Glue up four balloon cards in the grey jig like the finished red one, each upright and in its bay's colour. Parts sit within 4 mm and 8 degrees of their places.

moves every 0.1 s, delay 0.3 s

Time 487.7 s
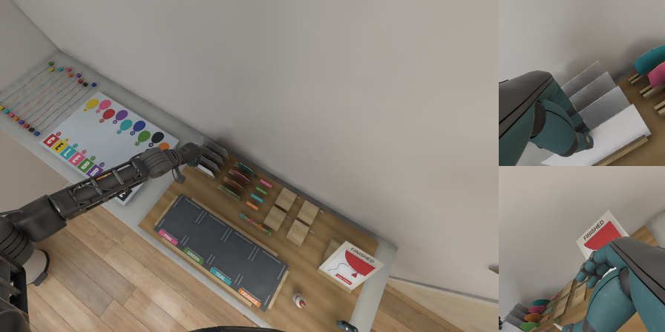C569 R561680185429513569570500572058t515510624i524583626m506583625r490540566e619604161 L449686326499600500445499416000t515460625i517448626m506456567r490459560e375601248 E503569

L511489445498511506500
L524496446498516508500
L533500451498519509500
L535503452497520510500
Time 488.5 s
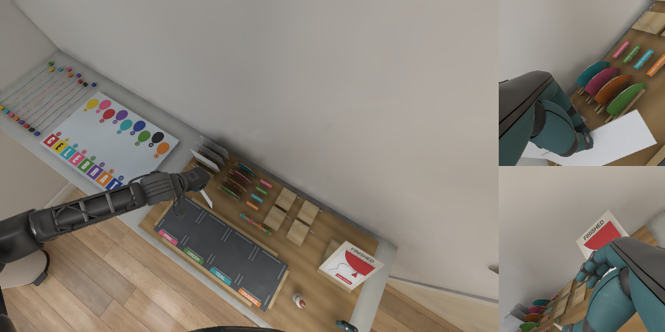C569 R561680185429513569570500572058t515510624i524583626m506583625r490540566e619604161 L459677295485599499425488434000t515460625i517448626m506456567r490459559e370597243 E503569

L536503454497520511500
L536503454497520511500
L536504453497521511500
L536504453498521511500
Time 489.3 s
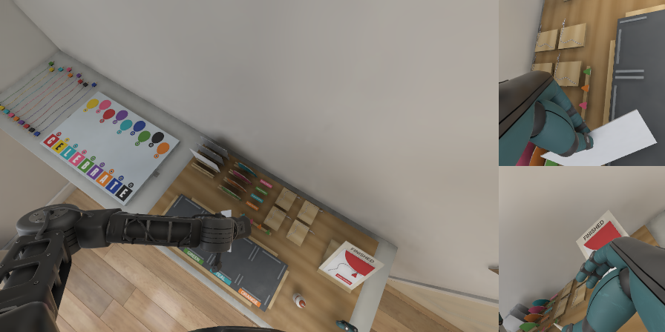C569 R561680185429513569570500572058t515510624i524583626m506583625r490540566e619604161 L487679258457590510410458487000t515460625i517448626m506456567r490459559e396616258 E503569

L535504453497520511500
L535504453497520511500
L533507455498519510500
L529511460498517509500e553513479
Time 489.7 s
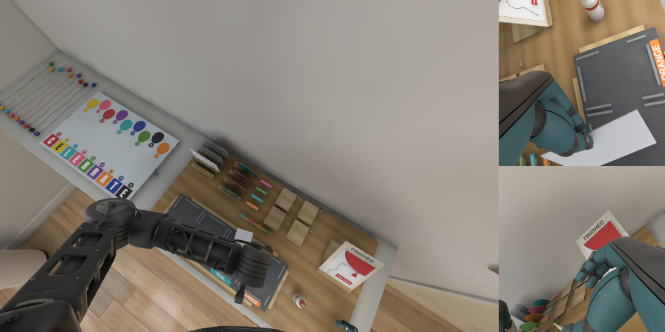C569 R561680185429513569570500572058t515510624i524583626m506583625r490540566e619604161 L501681239448582522418444514000t515460625i517448626m506456567r490459559e421625262 E503569

L520515472498512506500t501492497i501505498r500499499e531515474
L511516484498507503500e512514475
L503511494e502509485
L501505499500501500500
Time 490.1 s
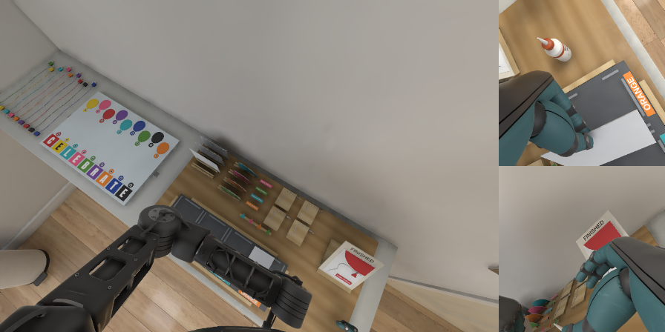C569 R561680185429513569570500572058t515510624i524583626m506583625r490540566e619604161 L513683222443575534434434536000t515460625i517448626m506456567r490459559e446630257 E503569

R500500500
hold
Li500503499
L500503501502496498500
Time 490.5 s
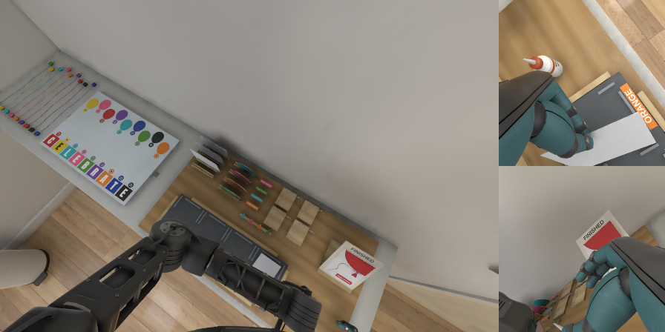C569 R561680185429513569570500572058t515510624i524583626m506583625r490540566e619604161 L516688218443574537439433541000t515461625i517450625m506456567r490458559e449634250 E503569

L500506503505493497500
L499508503506492496500
L499508504505493496500
L498506504503495497500
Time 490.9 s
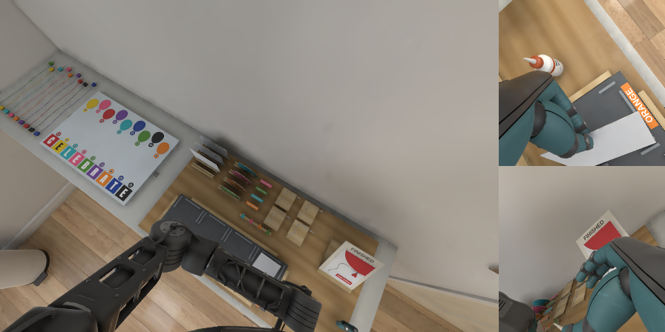C569 R561680185429513569570500572058t515510624i524583626m506583625r490540566e619604161 L516688218444574537437433539000t515461625i517449625m506456567r490458559e449634250 E503569

L497504503
L498502501501499499500
hold
hold
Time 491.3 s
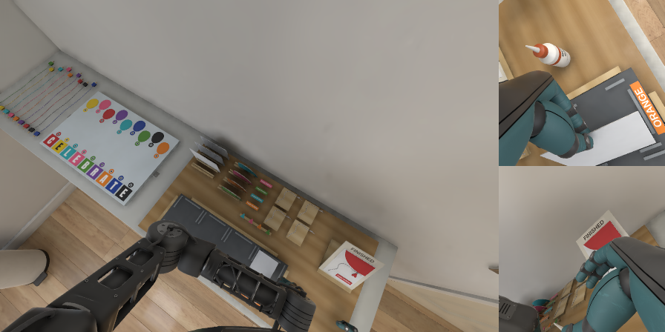C569 R561680185429513569570500572058t515510624i524583626m506583625r490540566e619604161 L516691219444574536431434528000t515461625i517449625m506456567r490458559e447635249 E503569

L499501500498500497500t502494498i501502499
L499503499495500493500t501498500i500501500
L500508499493500489500t500501500i500499500
L501514497491500487500t500503500i499497501
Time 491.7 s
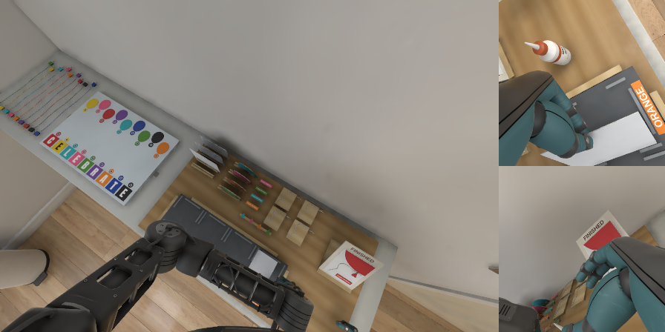C569 R561680185429513569570500572058t515510624i524583626m506583625r490540566e619604161 L516691220444574536430434527000t515461625i517449625m506456567r490458559e446635249 E503569

L501518497490500485500t500505500i499495501
L501519498489500483500t501516499i498480500m500500503r500501503
L501520499490500483500t501520499i498475499m500500505r500501505
L501519499490500485500t500513499i499482497m500500502r500501505
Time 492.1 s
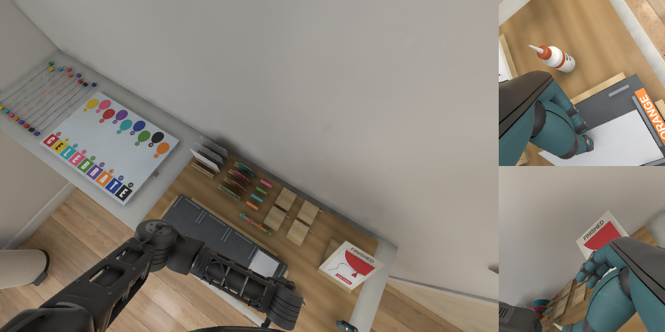C569 R561680185429513569570500572058t515510624i524583626m506583625r490540566e619604161 L517695219455584529422447532000t514463625i517449626m506456567r490458559e438635250 E503569

L501516499492500487500t500501500i500496499m500500502r500501504
L502512499494500490500t500495500i500503500m500500504
L502508498496500494500i500504501
L505504497498500497500r500500501
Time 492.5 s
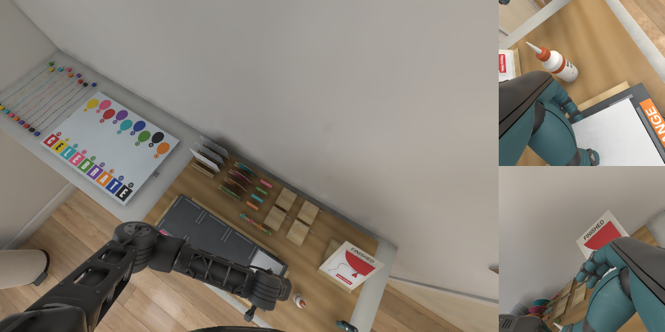C569 R561680185429513569570500572058t515510624i524583626m506583625r490540566e619604161 L518703217474595516413470539026t515482624i515426625m506456570r490459563e426635249 E503569

L504497498
L502493499500500499500
L500493500
hold
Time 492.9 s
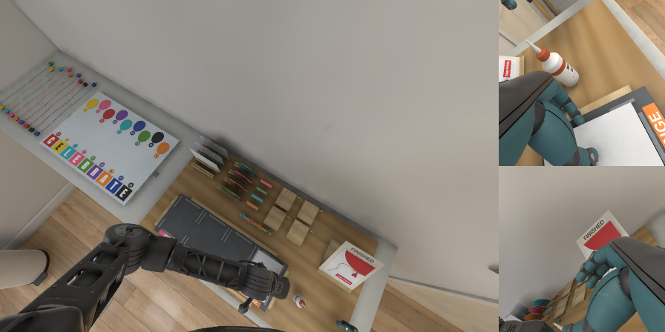C569 R561680185429513569570500572058t515510624i524583626m506583625r490540566e619604161 L519706216484598510410481540019t515477624i515430625m507456574r490460566e422635248 E503569

hold
hold
L496495508500497500500t500496500i500504500
L490489519500494499500
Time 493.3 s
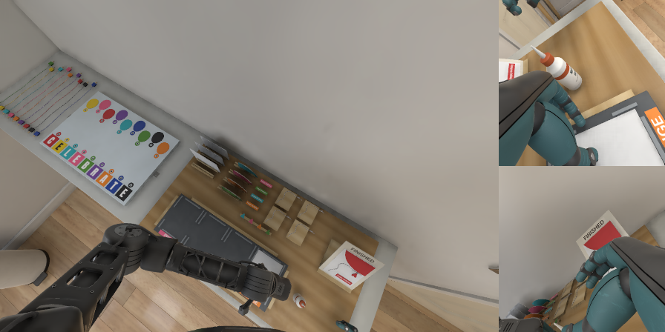C569 R561680185429513569570500572058t515510624i524583626m506583625r490540566e619604161 L520704216485598509410482540019t515477624i515429626m507456574r490460566e422635248 E503569

L480486535500488499500t500501500i500502499
L472487547500484498500t500496499i501507498m500500499r500500499
L468488554501482498500t500499500i500501500m499500500r500501500e457479505
L468488556501481497500t500497500i500503500m500500499r500500499
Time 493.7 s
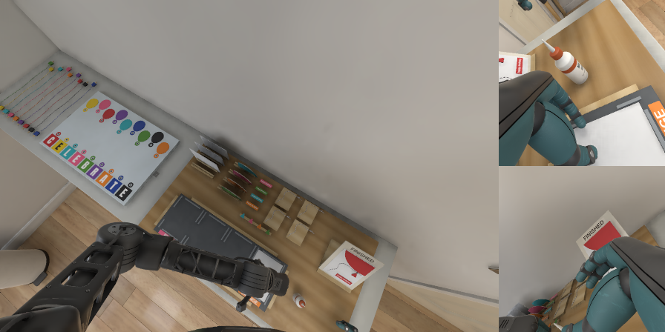C569 R561680185429513569570500572058t515510624i524583626m506583625r490540566e619604161 L517701221485598509408483535015t515474624i515433626m507456574r490460566e419634249 E503569

L469487556501481497500t500497500i500503500m500500497r500500497
L468488554500481498500t500500501i500499500m500500501r500500501
L469488554500481498500
L469488555500481498500m500500502r500500502
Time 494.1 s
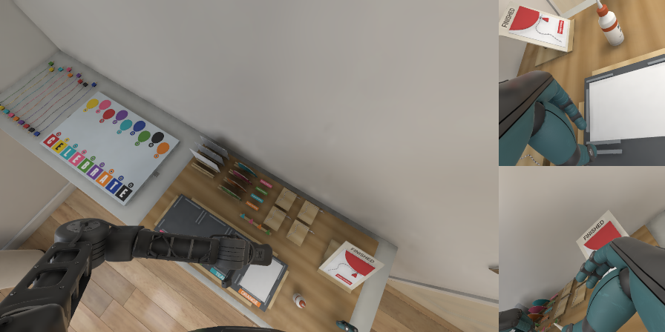C569 R561680185429513569570500572058t515510624i524583626m506583625r490540566e619604161 L505696243486599505401486510011t515472624i515436625m506456573r490460565e402626250 E503569

L468488554501482498500t500501500
L468488555501482498500
L468488554501481497500e481480499
L469488555501481497500
